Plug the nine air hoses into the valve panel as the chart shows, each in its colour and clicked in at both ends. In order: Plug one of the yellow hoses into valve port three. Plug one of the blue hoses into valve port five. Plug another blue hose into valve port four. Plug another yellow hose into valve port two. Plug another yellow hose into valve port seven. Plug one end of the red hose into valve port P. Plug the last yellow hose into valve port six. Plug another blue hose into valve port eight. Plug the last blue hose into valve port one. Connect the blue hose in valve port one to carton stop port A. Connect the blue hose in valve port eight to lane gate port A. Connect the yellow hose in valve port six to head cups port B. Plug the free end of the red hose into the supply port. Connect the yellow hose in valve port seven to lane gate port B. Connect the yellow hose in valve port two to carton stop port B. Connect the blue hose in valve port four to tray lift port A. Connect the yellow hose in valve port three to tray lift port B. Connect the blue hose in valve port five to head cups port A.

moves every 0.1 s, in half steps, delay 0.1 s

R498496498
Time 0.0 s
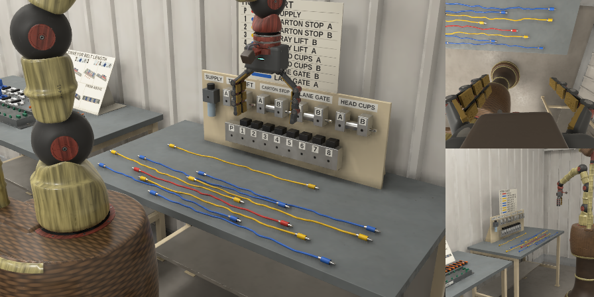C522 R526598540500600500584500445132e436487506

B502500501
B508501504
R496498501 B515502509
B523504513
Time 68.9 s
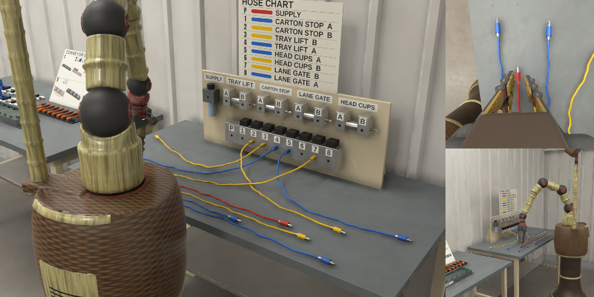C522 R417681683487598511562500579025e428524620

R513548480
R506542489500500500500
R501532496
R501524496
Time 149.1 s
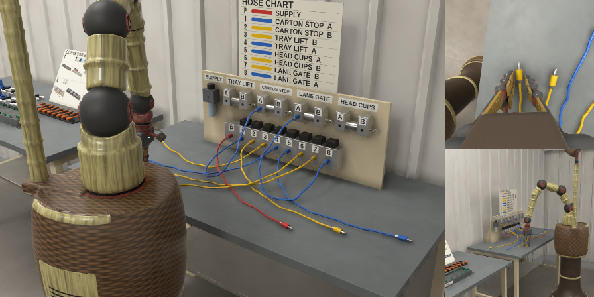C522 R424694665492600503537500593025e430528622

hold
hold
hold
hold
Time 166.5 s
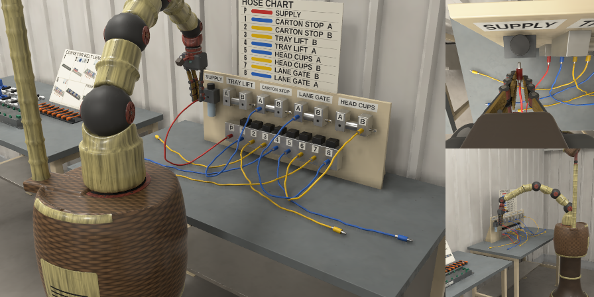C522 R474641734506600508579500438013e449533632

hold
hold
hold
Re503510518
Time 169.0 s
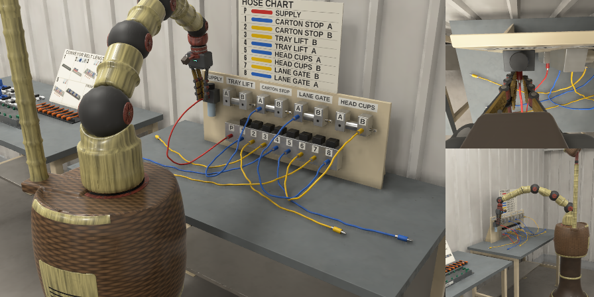C522 R478642738505600506579500439013e452540636

R501494494
hold
hold
R501494494502502500511
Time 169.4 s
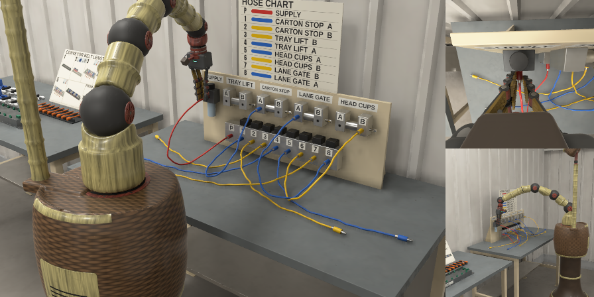C522 R478642738506600508579500439013e452537635

hold
hold
hold
hold
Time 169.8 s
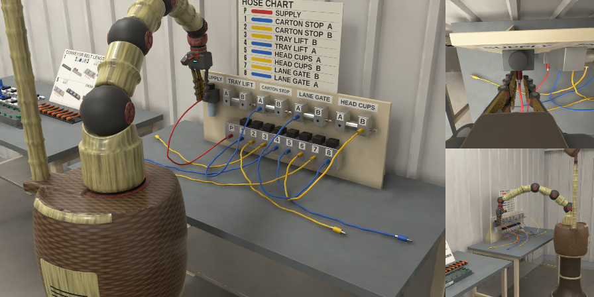C522 R478642738506599509579501438019e452537634

hold
R497488492
R489472482
R471460460500496500500
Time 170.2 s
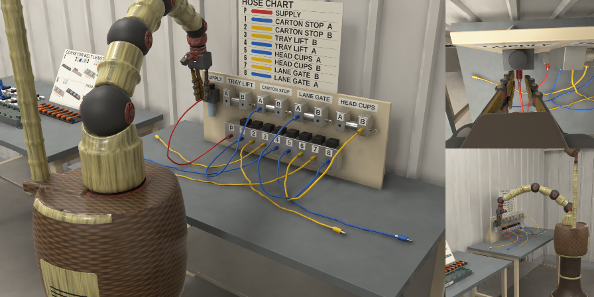C522 R478642738506599509579501438024e451536634

R453460437500488500500
R444472426498478500500
R447488432498468500500
R452506441498462500500
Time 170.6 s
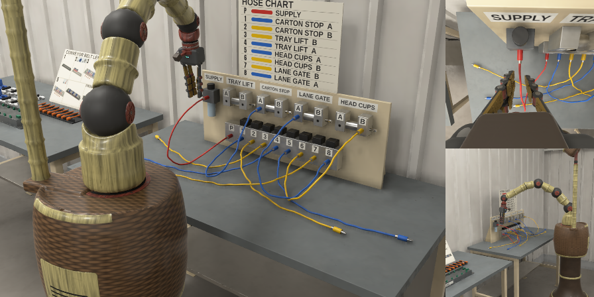C522 R470635727506599509583500445024e447524625

R457518446498460500500
R457518446498460500500
R457518444498460502500
R457520444498458502500
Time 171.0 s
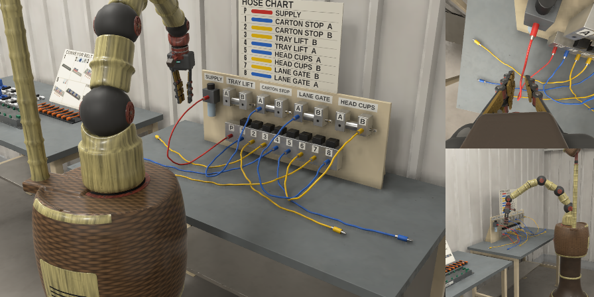C522 R460638716504599510595500469024e443517619

R459526446498458500500
R460530450498460500500
R460534452498460500500
R462536451500460502500
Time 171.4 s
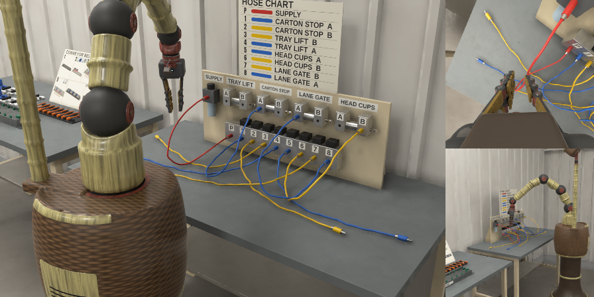C522 R452643706501600510600500497024e440513614

R464538451500458500500
R466540453500458500500
R467546457498460500500
R472552462498460502500
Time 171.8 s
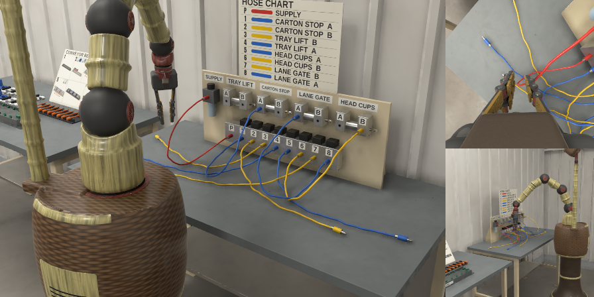C522 R444652697498600509597499526024e437513612

R477558469498460500500
R482560475500460500500
R484564474500458500500
R482562475500460502500
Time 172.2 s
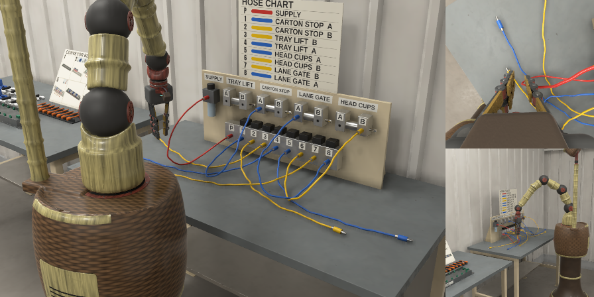C522 R439664691496600507586500551024e436517615

R481560473500464500500
R482552475500474500500
R484540476500484500500
R489524482
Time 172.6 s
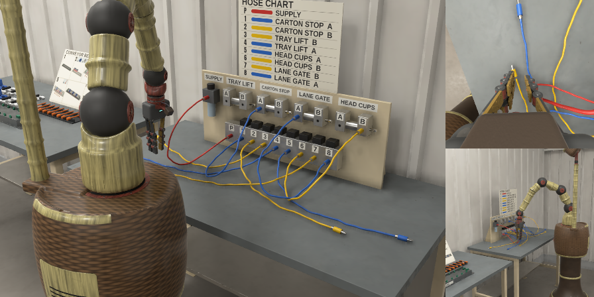C522 R435676686494600506571500571024e435523620

hold
R499498496
hold
hold
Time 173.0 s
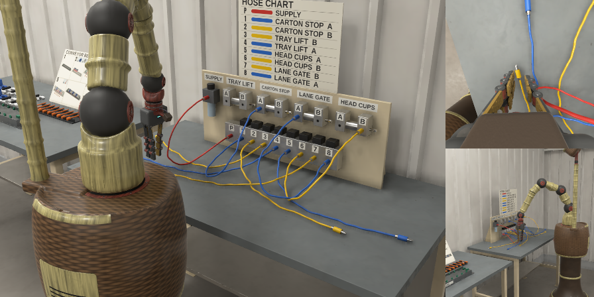C522 R434680684494600506569500573024e434524621

R503506493502496500500
R506518489502490500500
R510532484500482500500
R510540486500476502500
